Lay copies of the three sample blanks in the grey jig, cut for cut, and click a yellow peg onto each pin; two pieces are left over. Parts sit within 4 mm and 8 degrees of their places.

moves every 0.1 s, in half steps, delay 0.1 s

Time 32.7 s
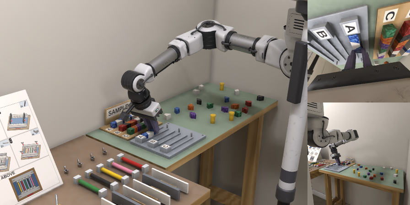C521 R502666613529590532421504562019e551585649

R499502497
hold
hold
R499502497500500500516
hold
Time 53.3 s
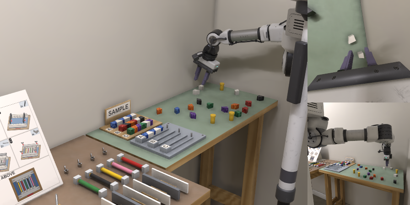C521 R554661740475595521427468561035e641587676

R512512532503502502500
R504506514
hold
R500502500
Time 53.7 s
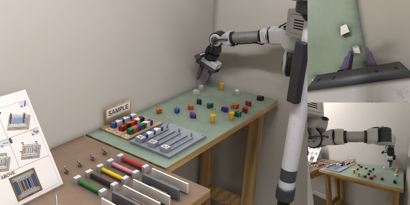C521 R557663747474594522428466561035e640590676

R500502500
hold
hold
R500510500
R501522498
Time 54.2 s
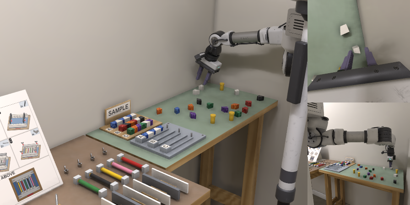C521 R557663747474594522428466561035e640590676

R501534498
R500536500499502502479
R500526500
R500512500
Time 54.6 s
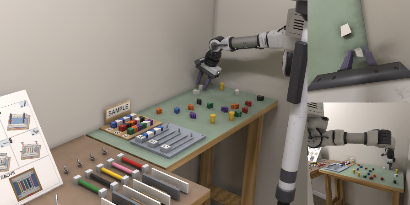C521 R557670747474594522429466562032e639594676

hold
hold
hold
R498508499500500500493
hold
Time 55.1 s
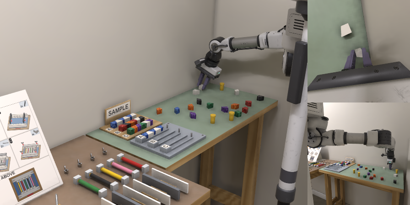C521 R557670747474594522429466562020e640594676

hold
R500498500498500499504
R498488499
R497472496500502500500
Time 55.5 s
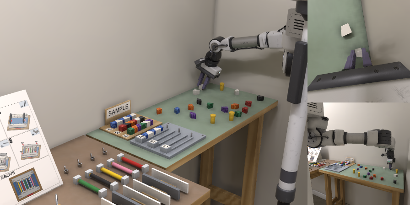C521 R557669746474594522429466562020e640594676

R495458488497508501500
R493454467492522502500
R488458443485538503500
R482470414479558504500
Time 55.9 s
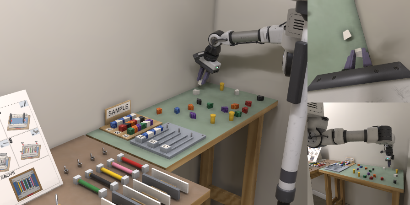C521 R555661742476595521437468571020e641589676

R473482393475572504500
R469494379471582502500
R465498373472588501500e480476503
R462500371475592500500e473476503
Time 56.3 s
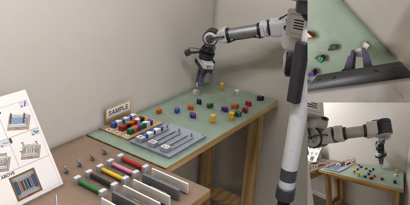C521 R550657719483597515484483597020e641580675

R459500372476592498500e463476505
R458500374480592495500e450480507
R456500374481592494500e439482507
R455500376483592493500
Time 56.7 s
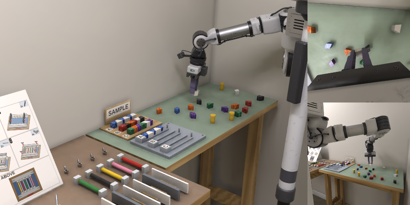C521 R543657695492599508540496591020e634576676

R454500378485594489500
R451500379488594489500
R449500378492592486500
R446502378493592484500
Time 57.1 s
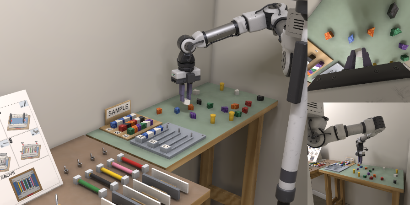C521 R532657666503600499592498539020e618572677

R444502379494592483500
R444504384496592482500
R443506388499588481500
R450508405501576482500
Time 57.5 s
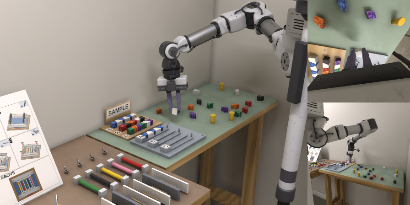C521 R520658641513599490595485474020e597571674

R458508424502560485500
R471508449501540489500
R484506471501524494500
R493504487501512498500
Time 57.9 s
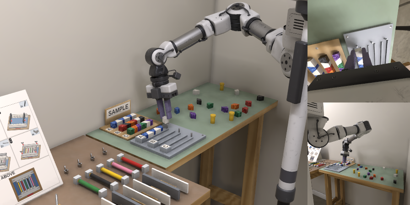C521 R512660626518597485577477440020e581571668

hold
R500502500500500500504
hold
hold
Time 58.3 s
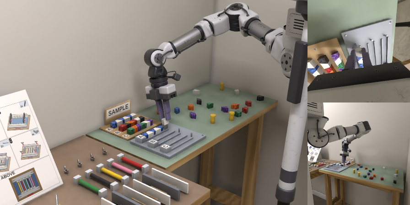C521 R512660625518597485574476438019e579571668

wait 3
R500502500504500505500
R499504497506500510500
R499506497508500511500
R501508498507500508500
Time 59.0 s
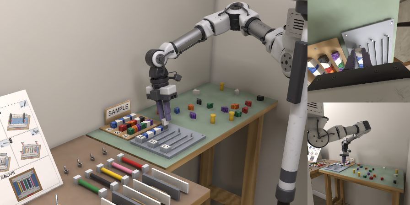C521 R512661625515598487575480437019e580570668

R500514500
R499518502499500497500
R497516501
R497512501
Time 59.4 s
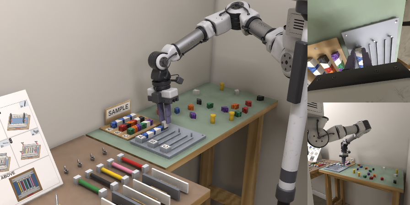C521 R512663625512599490576485437019e580570668

R495508502501500503500
R492504502503500504500
R494506499509502509500
R496506495512500516500
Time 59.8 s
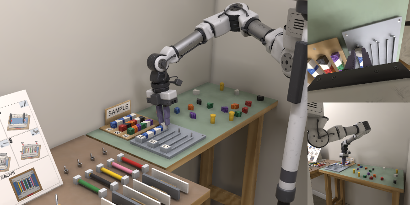C521 R511665625512599490576484437019e579572668

R497506496512500516500
R499504497509500512500
hold
hold
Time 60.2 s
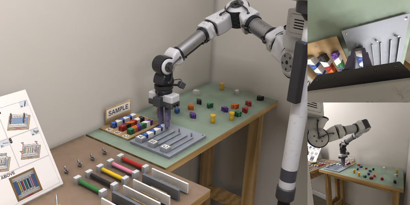C521 R511666624503600497577496436019e580568667

hold
R500502500500500500516
hold
R498500499
hold
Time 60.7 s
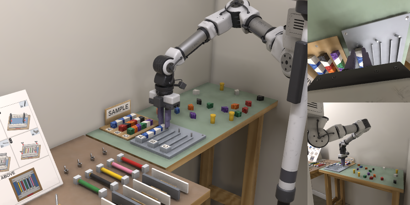C521 R511666624502600498577498436019e580568667

hold
hold
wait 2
R500496500
R502490501
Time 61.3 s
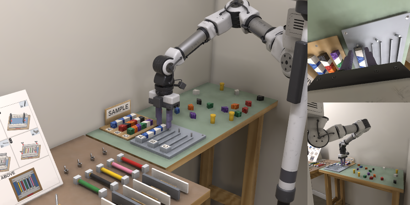C521 R510666624502600498577498436035e579568667

R505480503500498500500
R512476507500496500500
R529474518500488500500
R550476530500478500500
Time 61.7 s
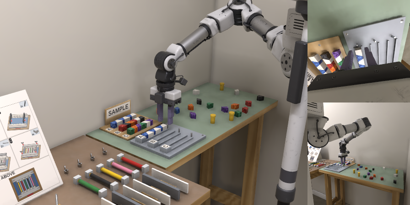C521 R512662625502600498578498438035e582565667

R576482545500468500500e587486525
R594490557500460500500e616514538
R607496567500454500500e635520534
R612500567500452500500
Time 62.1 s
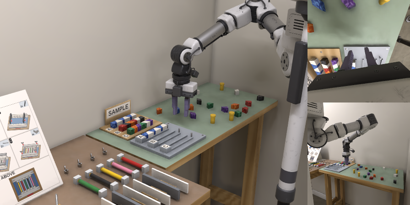C521 R529659635501600499591499459035e599564672

R613500568500450500500
R613500568500450500500e648520498
R615500569500450500500e652530486
R615502569500450500500
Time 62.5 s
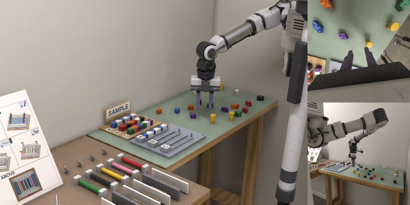C521 R550658648501600500599499490035e630565674

R615502569500450500500
R613502568500450500500
R612504567501452498500
R606508564501454498500
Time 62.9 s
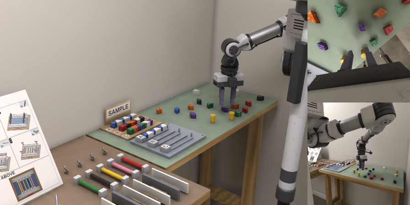C521 R574659663500600500597500526035e659567665

R592512556500458500500
R576514545500466500500
R551514531500478500500
R529510518501486498500
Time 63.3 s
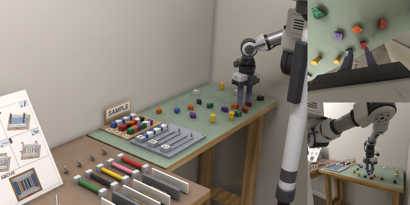C521 R595661676500600500584500555035e675567654

R511506509
hold
R500502500
hold
hold
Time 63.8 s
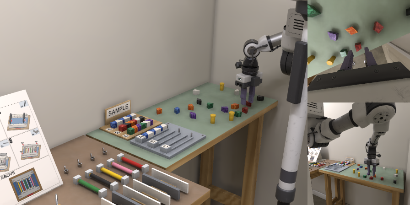C521 R598663677500600500581500558035e677567652

hold
R500512500
R498522499500502500500
R497532501
R497534501500502500479
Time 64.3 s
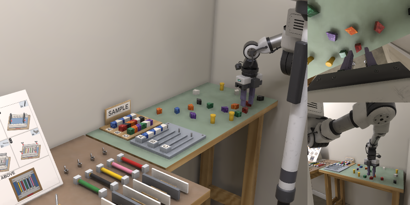C521 R598665677500600500582500558035e677569653

R498526499
R500512500
R500504500
hold
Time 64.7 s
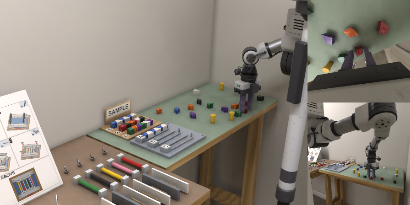C521 R597670677500600500582500557025e676572655

hold
hold
R500502500500500500494
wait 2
R500492500
R500482500
R497468496500498500500
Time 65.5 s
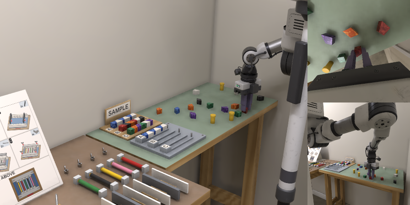C521 R597670677500600500582499557019e676572655

R490458490500494500500
R472456475498484499500
R453460460498472499500e475486516
R430470440498460499500
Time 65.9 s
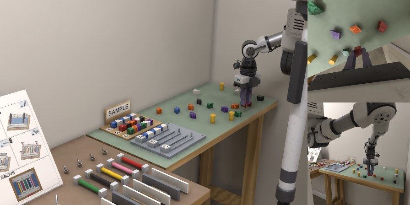C521 R595662675500600500579500561019e675567654

R410482423497450498500
R400492412497444498500
R396498408496440500500
R394500407496440500500
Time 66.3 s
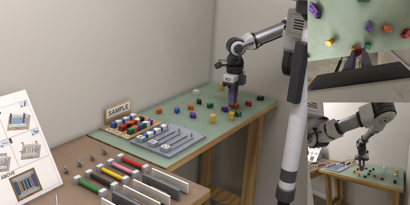C521 R577657660502600499553500585019e661566664

R394500407496440500500
R394500407496440500500
R394500407494440499500
R394500407494440499500
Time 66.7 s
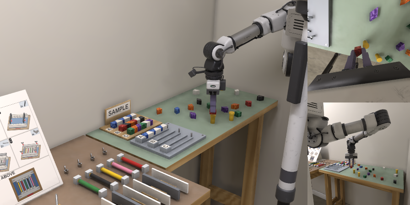C521 R558657642504600498517502598019e632569675

R392500406495440502500
R392500406495440502500
R394502407495442502500
R396504408495442502500
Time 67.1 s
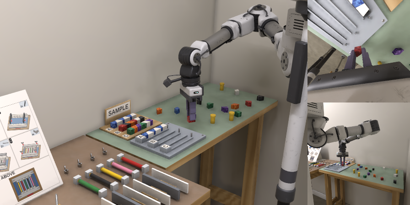C521 R535657622506600496473506596019e599574675

R400508412495444502500
R414510424495450502500
R431512439495460502500
R453510460496474503500
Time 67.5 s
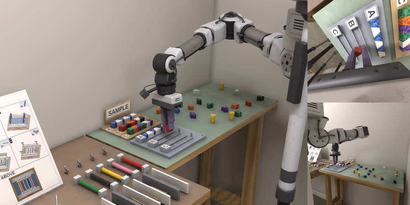C521 R512659601508599494433510574019e571580665

R473508478496486503500
R489506491499494502500
hold
hold
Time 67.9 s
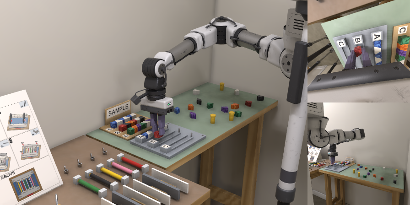C521 R505661595508599493424511564019e564583661

R499500502
hold
hold
hold
